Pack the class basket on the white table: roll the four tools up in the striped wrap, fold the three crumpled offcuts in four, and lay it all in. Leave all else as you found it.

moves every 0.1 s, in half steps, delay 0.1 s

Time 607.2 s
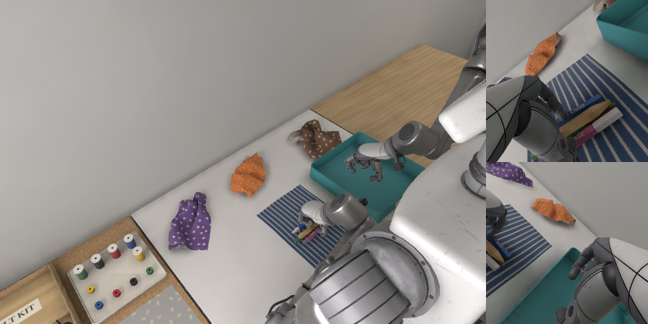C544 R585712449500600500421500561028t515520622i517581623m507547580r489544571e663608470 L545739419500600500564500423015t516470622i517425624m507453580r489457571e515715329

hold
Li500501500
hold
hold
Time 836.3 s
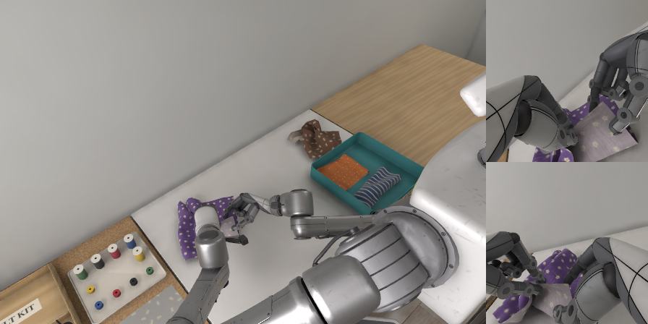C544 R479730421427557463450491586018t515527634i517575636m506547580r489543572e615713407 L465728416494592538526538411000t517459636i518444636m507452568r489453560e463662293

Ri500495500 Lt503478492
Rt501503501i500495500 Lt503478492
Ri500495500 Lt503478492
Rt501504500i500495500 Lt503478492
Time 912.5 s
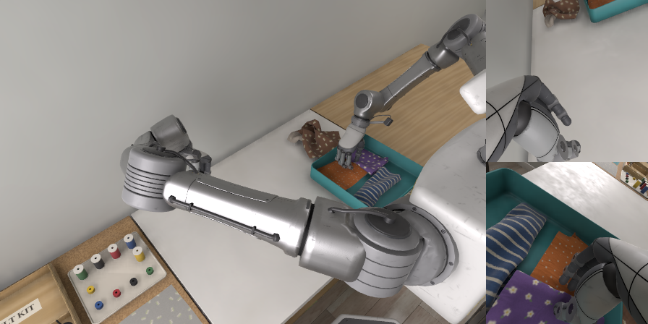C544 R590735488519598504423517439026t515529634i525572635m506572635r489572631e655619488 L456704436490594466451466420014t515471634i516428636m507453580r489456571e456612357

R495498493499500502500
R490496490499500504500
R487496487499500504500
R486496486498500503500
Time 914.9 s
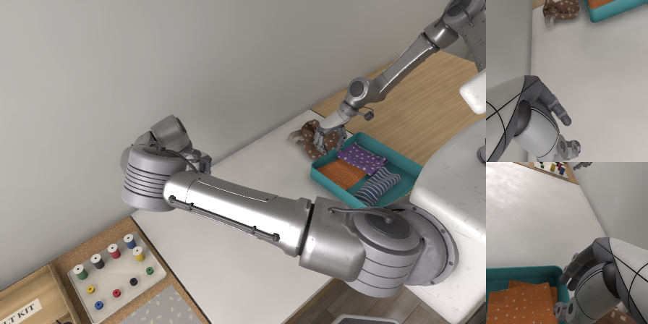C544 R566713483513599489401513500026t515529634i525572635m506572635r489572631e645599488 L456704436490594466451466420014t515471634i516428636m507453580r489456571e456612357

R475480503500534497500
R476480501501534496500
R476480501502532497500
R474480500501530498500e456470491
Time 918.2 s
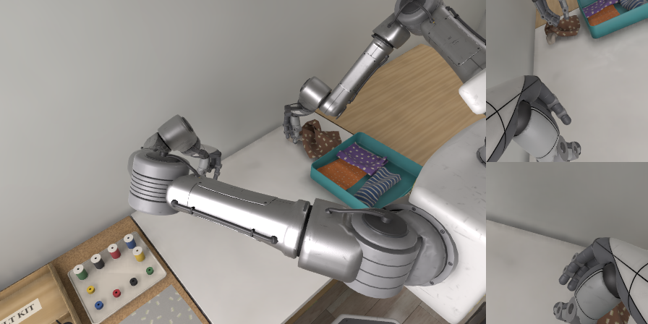C544 R533708494498597478469521593026t515529634i525572635m506572635r489572631e611595484 L467707447498598479442482421017t515473634i517427636m507453580r489456571e457619360

L546506539514508488500
L546506539514510488500
L546506539514510488500
L546508539514508488500
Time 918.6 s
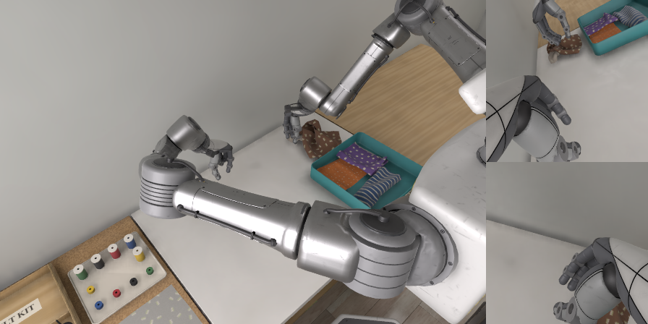C544 R533708494498597478469521593026t515529634i525572635m506572635r489572631e611595484 L476708455504599487436493424017t515473634i517426636m507453580r489456571e460626364

L546508539516508490500
L546508539517508488500
L546506539516508487500
L544506538514508488500
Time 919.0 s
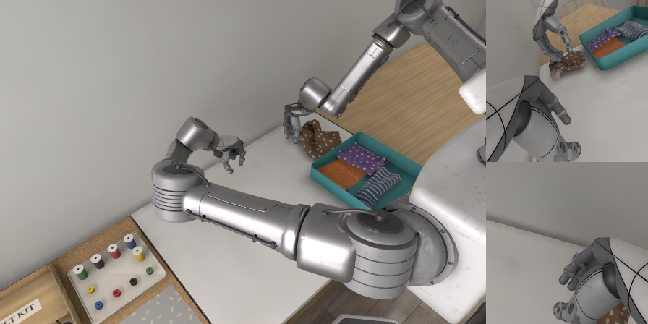C544 R533708494498597478469521593026t515529634i525572635m506572635r489572631e612595484 L486710464513599498432507427017t515473634i517426636m507453580r489456571e463635368

L540508534513508490500
L535506530512506492500
L525504517508504496500
L514500508504502498500
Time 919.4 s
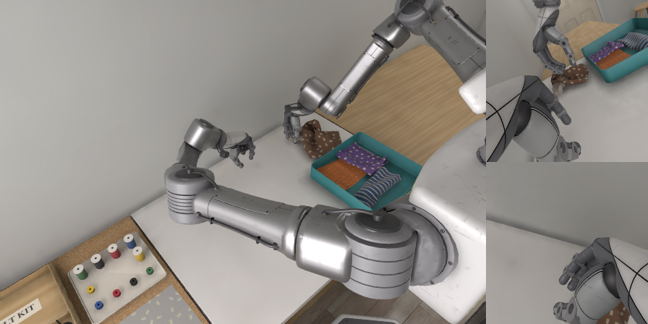C544 R533708494498597478469521593026t515529634i525572635m506572635r489572631e612595484 L493712471518598504429516432017t515473634i517426636m507453580r489456571e467641372

R502498497
hold
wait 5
L500498497
hold
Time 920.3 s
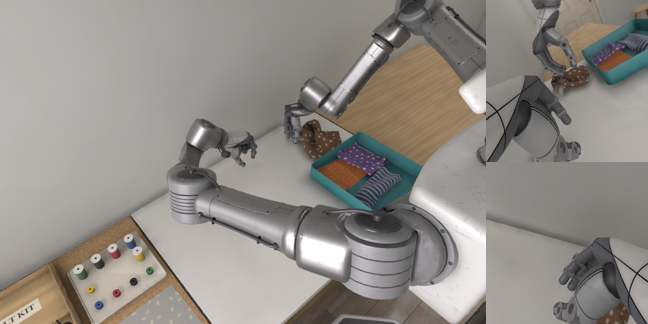C544 R534708494498597478469521593026t515529634i525572635m506572635r489572631e612595484 L493712472519598505429517432017t515473634i517426636m507453580r489456571e468642373

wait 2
Rt500499501i500502501m500499500
Rt498491502i499512503m499492496r500495497
Rt496477502i496526503m499480476r499480484
Rt495469500i496533500m500478459r500470461
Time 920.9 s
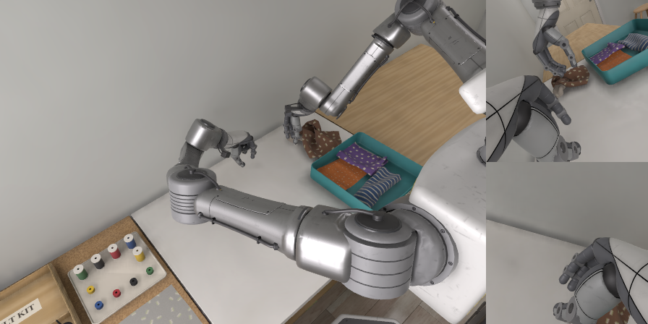C544 R534708494498597478469521593037t513520636i524585638m506562628r488565627e612595484 L493712472519598505429517432017t515473634i517426636m507453580r489456571e468642373

Rt495470497i494527496m500487456r500478450
Ri495515496m501495474r501492462
Rm501499487r500502480
Rm501499494r501501492
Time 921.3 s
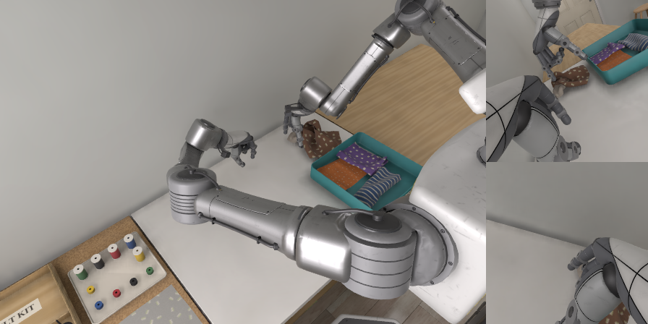C544 R534708494498597478469521593072t509491633i517612634m506547585r489543576e612595484 L493712472519598505429517432017t515473634i517426636m507453580r489456571e468642373

Rr501500495
Rt500499500
Rr500500499
hold
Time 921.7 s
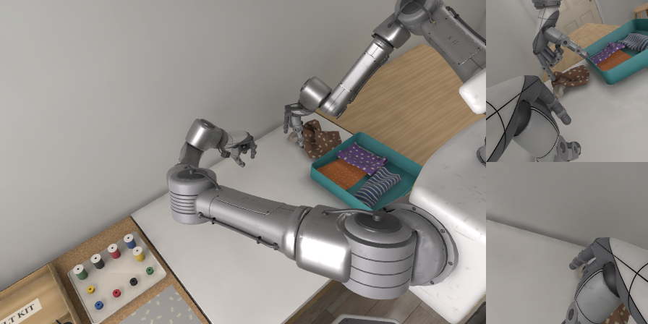C544 R534708494498597478469521593074t509490633i517612634m507547581r489544571e612595484 L493712472519598505429517432017t515473634i517426636m507453580r489456571e468642373

hold
R501498498t500501501i499498501
R500500500501498498500t501505501i500492501
R499502504502498497500t501508501i499489501e496514502
R498504512503498492500t502511501i500490500e489520501
R498508516506496489500e483520499
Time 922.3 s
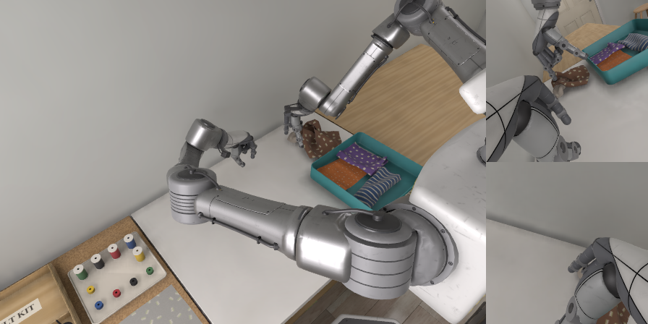C544 R533709495500598478469521593063t509495634i516601637m507547581r489544571e611597484 L493712472519598505429517432017t515473634i517426636m507453580r489456571e468642373

R495510519507494488500t501504499i500495499e478524498
R495512522508494486500t501502499i500493500e478528498
R495512522508494486500t501505499i500490500e472526496
R495512522508494486500t501509500i500489500
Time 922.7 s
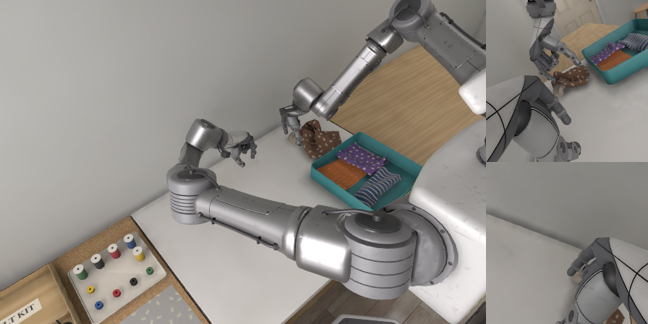C544 R533711500510598483467519592052t511503634i516594636m507547581r489544571e607601484 L493712472519598505429517432017t515473634i517426636m507453580r489456571e468642373

R495512522510492485500t502510500i500489500
R495512522510492485500t502510500i500489500
R495512522508494486500t502510500i500493500
R495512522508494486500t502509500i500495500e471530492
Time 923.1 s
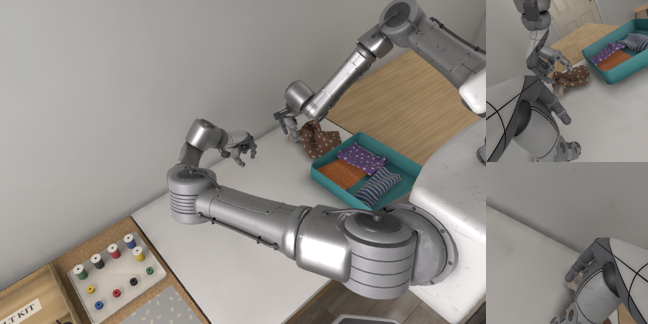C544 R532715506523597491464518592031t513516634i516579636m507547581r489544571e600604482 L493712472519598505429517432017t515473634i517426636m507453580r489456571e468642373

R495512522510494485500t501508500i500496500e477540494
R495512522510494485500t501508500
R495514522508492486500t500502500i501493499m500500499
R495512522508492486500t500499500i500499500
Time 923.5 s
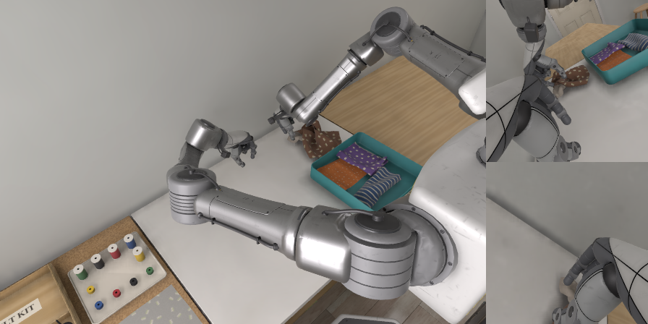C544 R531717511533594497462516591021t514524634i516575636m507547581r489544571e595609480 L493712472519598505429517432017t515473634i517426636m507453580r489456571e467642373

R495512522508494486500t500501500
R495512522508494486500t500505499i500498499
R495514522511492486500t501512498i501489498m500500498r500500497e472540488 L502498497
R497514523511492486500t500501500i499501500m500500501r500499500e480550489 Le507504508
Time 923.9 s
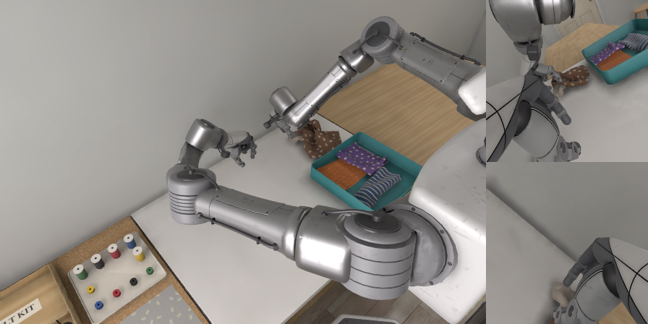C544 R530721517544590505458515590014t515529633i517570634m507547579r489544571e589615477 L493712472519598505429517432017t515473634i517426636m507453580r489456571e467642373

R497514523508494486500r500500501e476548486
R498514522508494486500i499507501e471544482
R497512520508492486500
R497512520508492486500
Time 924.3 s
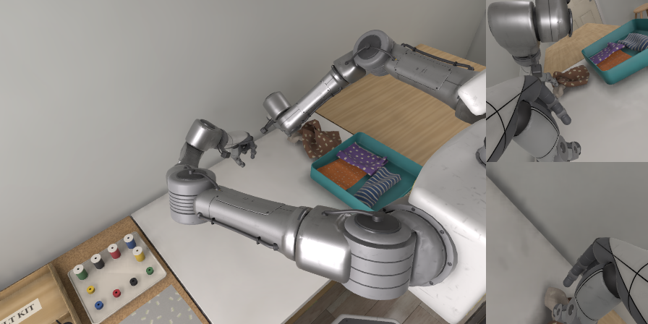C544 R529723522551585511456515589018t515527634i516574635m507547581r489544572e585622474 L493712472519598505429517432017t515473634i517426636m507453580r489456571e467642373

R497512520508494486500
R496510518509494489500e478548480
R500508513506496492500e490546487
R502502507504498495500e496536492
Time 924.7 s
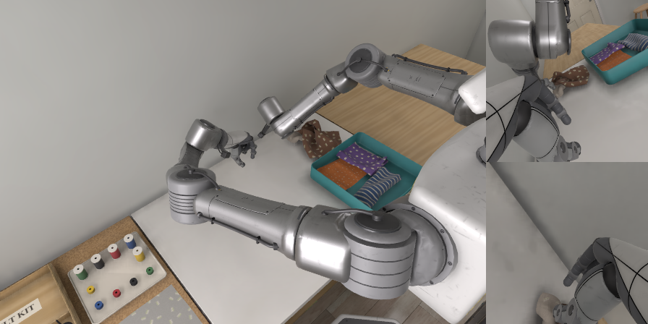C544 R528726527558579518453514587018t515526634i516574635m507547581r489544572e581630471 L493712472519598505429517432017t515473634i517426636m507453580r489456571e467642373

R503500502
hold
hold
R502498497
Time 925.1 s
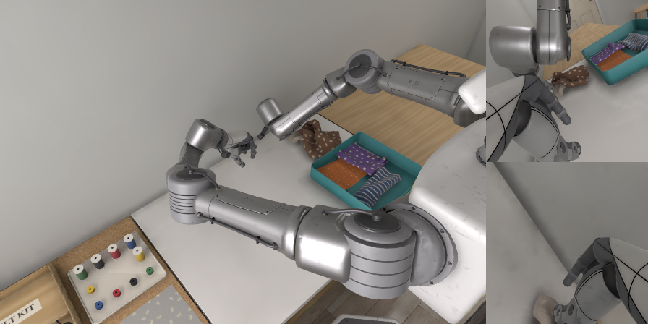C544 R528726528560578519453514587018t515526634i516574635m507547581r489544572e582631471 L493712472519598505429517432017t515473634i517426636m507453580r489456571e467642373

Rt500502500i500499500
R504500498500496500500t500503500i500498500
R507502501498494499500t501509498i501492498m500500498r500500498
R509506505496490499500t500502500i500498500m499500500r500500499
R512508507491486498500t500506499i500494499m500500499r500500499
